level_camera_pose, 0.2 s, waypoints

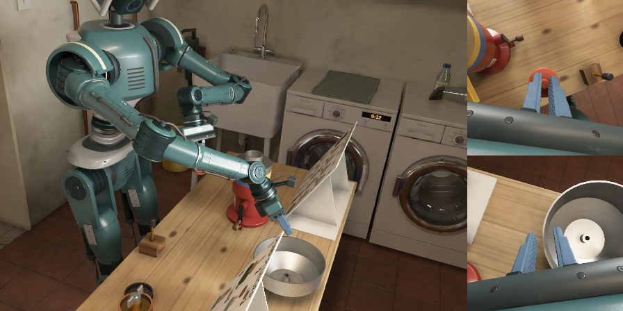R 210 784 1088, 56 83 -4, 11 -12 -99, 26. L -56 676 1248, 21 93 -31, -82 0 -58, 12. Base. Camera 914, 3 46 89, 100 -7 0
R552696522556583496511488401026 L486669562521593469418500442012 B500500500

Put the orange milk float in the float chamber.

R553696522 L504654569523593471422500438007
